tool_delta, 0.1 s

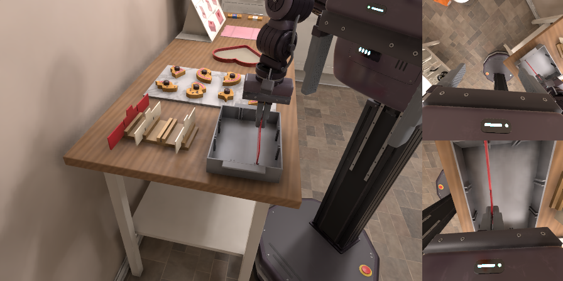R 146 407 590, 0 100 0, -99 -1 17, 3. L 167 163 275, 0 100 0, -53 0 85, 110. Base. Camera 493, 3 63 78, 100 -4 0

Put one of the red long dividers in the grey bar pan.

R500500512500500500497 L500500500500500500500 B500500500
